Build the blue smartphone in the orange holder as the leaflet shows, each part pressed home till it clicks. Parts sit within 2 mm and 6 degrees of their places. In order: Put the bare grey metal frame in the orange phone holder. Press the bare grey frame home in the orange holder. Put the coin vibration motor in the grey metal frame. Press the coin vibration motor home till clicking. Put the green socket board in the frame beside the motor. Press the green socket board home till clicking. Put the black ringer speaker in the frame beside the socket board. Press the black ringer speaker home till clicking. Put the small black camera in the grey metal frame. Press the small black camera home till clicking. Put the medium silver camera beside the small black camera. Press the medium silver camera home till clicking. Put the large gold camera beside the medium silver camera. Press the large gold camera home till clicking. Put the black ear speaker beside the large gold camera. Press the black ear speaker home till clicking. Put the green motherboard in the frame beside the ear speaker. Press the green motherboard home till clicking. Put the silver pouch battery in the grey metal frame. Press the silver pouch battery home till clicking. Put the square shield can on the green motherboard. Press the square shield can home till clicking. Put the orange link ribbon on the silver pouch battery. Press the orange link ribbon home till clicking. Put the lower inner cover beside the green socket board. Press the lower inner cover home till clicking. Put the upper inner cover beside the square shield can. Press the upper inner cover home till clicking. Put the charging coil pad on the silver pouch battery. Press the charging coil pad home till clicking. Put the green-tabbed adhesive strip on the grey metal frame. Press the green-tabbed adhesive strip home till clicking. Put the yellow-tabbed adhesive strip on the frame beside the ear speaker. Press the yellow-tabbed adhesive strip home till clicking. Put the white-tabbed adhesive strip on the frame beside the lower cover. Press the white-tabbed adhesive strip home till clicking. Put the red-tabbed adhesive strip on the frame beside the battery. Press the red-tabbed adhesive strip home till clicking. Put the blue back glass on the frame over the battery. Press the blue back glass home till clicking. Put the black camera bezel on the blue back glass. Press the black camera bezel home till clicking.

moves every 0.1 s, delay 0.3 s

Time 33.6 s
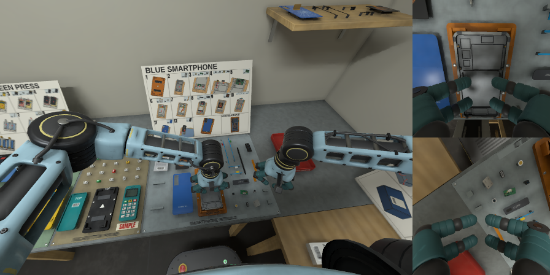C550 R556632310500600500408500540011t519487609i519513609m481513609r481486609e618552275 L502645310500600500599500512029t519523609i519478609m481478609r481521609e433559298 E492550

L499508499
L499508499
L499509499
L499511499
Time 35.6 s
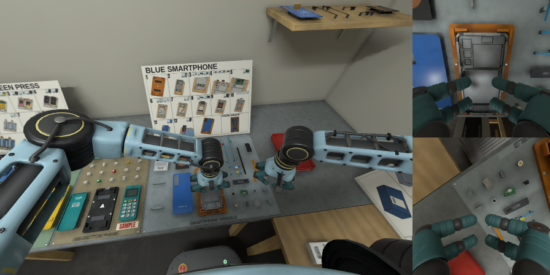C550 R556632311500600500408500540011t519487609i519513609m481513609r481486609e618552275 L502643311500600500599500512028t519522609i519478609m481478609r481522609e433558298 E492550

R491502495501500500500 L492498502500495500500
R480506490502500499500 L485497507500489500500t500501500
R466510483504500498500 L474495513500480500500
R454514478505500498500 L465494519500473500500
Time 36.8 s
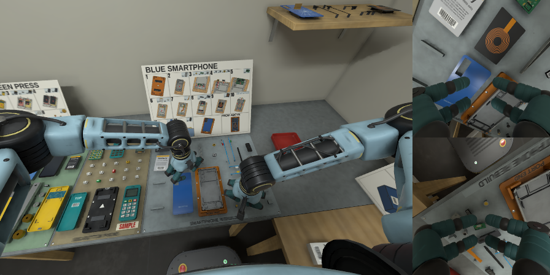C550 R530641299504599509408500540011t519487609i519513609m481513609r481486609e597555301 L476637325501600500566500575031t519523609i519476609m481476609r481523609e412554293 E492550

L455492524501465501500e482495490
L456492523501465500500e486493491
L459492521500468500500e487496492
L465493518500473500500e491499494
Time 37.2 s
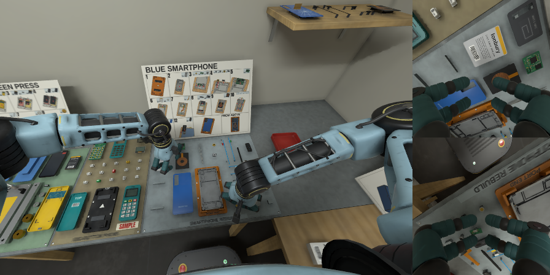C550 R529642298504599510408500540011t519487609i519513609m481513609r481486609e595556302 L462635333500600500534500594031t519523609i519476609m481476609r481523609e406553290 E492550

L475495513500480501500e495499496
L484497508500487501500
L492498503
hold
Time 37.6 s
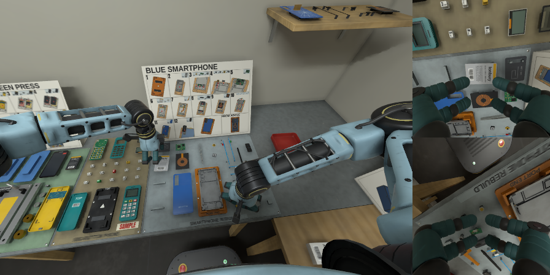C550 R529642298504599510408500540011t519487609i519513609m481513609r481486609e596556302 L449633340501600500497500600031t519523609i519476609m481476609r481524609e401552286 E492550

L499499499
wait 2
R500505500
R500511501
R500516501
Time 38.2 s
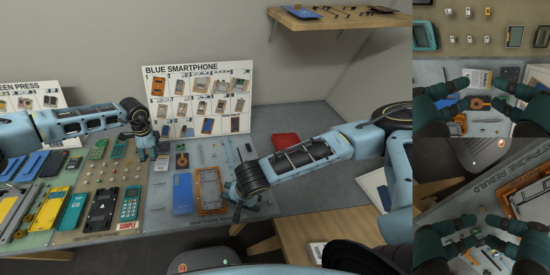C550 R529642298504599510408500540011t519487609i519513609m481513609r481486609e596556302 L445632342500600500489500599031t519523609i519476609m481476609r481524609e400552286 E492550

R501516501
R501514501
R501511500
R500508500
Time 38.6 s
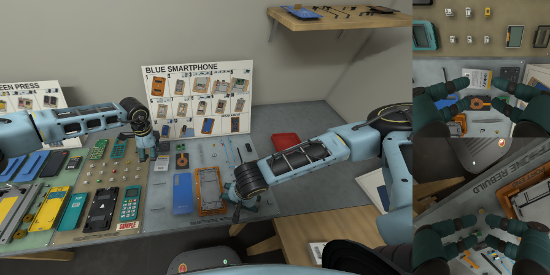C550 R529646299504599509408500540011t519487609i519513609m481513609r481486609e594558302 L445632342500600500489500599031t519523609i519476609m481476609r481524609e400552286 E492550

R500505499
hold
hold
hold
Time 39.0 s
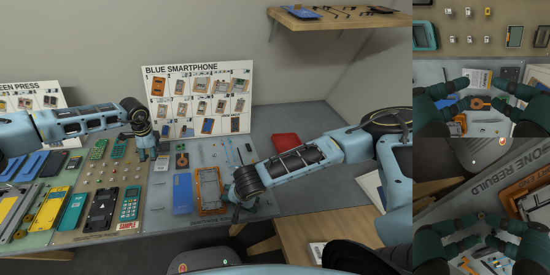C550 R529649299504599509408500540011t519487609i519513609m481513609r481486609e594560302 L445632342500600500489500599031t519523609i519476609m481476609r481524609e400552286 E492550

Rt500505500i500495500m500495500r500505500
hold
Rt500505500i500495500m500495500r500505500
Rt500505500i500495500m500495500r500505500
Rt500501500i500500501m500495500r500505500
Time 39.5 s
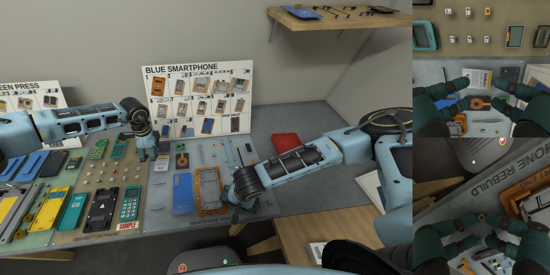C550 R529650299504599509408500540007t519489609i519511609m481511609r481488609e594560302 L445632342500600500489500599031t519523609i519476609m481476609r481524609e400552286 E492550

Rt500501499i500498499m500499499r500501499
Rt500502497i500496496m500498497r500502497
Rt500502498i500496497
Rt500503499m500497498r500503498
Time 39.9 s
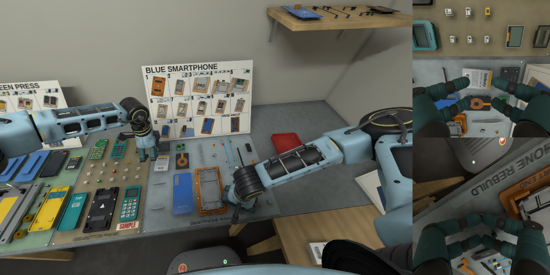C550 R529650299504599509408500540000t519492609i519509609m481507609r481493609e594560302 L445632342500600500489500599031t519523609i519476609m481476609r481524609e400552286 E492550

Rt500503499
hold
R500497500
R499493499
R495485499500501500500
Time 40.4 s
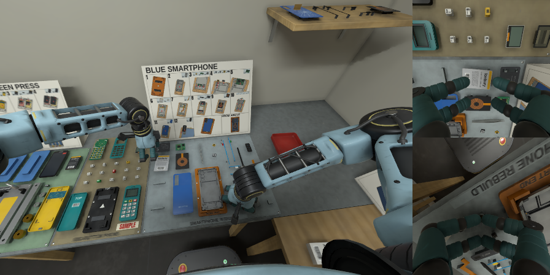C550 R529650299504599509408500540000t519492609i519509609m481506608r481493608e594560302 L445632342500600500489500599031t519523609i519476609m481476609r481524609e400552286 E492550

R488480498500503500500
R471481498500508500500
R453487497500513500500e453503523
R443493495500515500500
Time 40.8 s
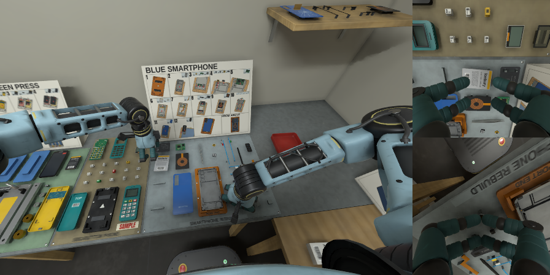C550 R528647299504599509409500540000t519492609i519509609m481506608r481493608e594559302 L445632342500600500489500599031t519523609i519476609m481476609r481524609e400552286 E492550

R444497495500515500500
R455500495500512500500
R468503496500509501500
R483506497501505501500
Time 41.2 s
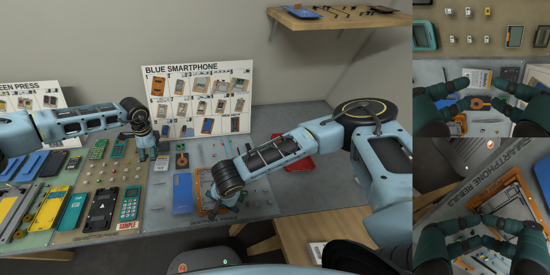C550 R511642298506599508416501555000t519492609i519509609m481506608r481493608e577561310 L446632342500600500489500599031t519523609i519476609m481476609r481524609e400551286 E492550

R492507498501503501500
R498506499
hold
hold
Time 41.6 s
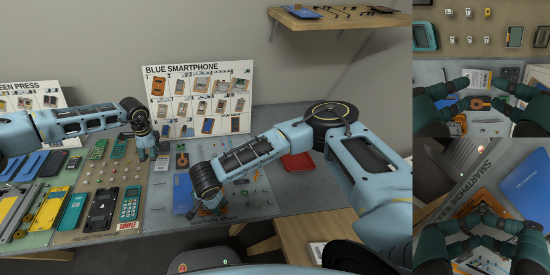C550 R502644297507599508421501562000t519492609i519509609m481506608r481493608e568564312 L446632342500600500489500599031t519523609i519476609m481476609r481524609e400551286 E492550

hold
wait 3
R501502500
R501503500500499500500
R501504500
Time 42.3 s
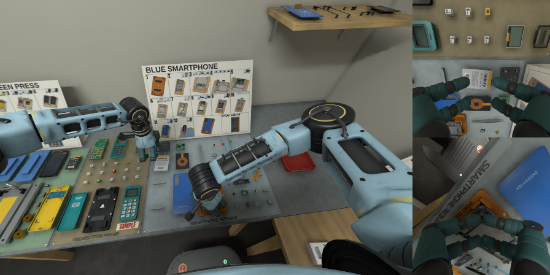C550 R502645297507599508422500562000t519492609i519509609m481506608r481493608e568565312 L446632342500600500489500599031t519523609i519476609m481476609r481524609e400551286 E492550

R501503500
R501503499
hold
R501501499
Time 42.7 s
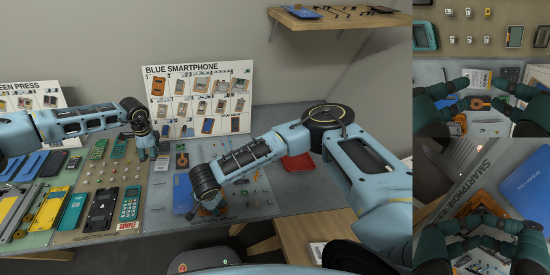C550 R502646298507599508421500562000t519492609i519509609m481506608r481493608e568565311 L446632342500600500489500599031t519523609i519476609m481476609r481524609e400551286 E492550

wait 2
Rt500502499i500498499m500499499r500501499
R501501499500500500500t500500501i500500501m500499500r500499500
Rt500498500i500502500m500502500r500498500
Rt500495500i500505500m500505500r500496500
